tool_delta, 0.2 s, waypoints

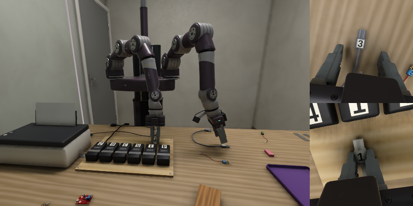R -4 364 689, -2 98 -21, -99 0 11, 18. L 310 339 657, 34 94 -2, -4 0 -100, 60. Base. Camera 396, 0 24 97, 100 2 0

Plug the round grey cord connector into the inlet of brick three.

R500502501500500500482 L499500499 B500500500
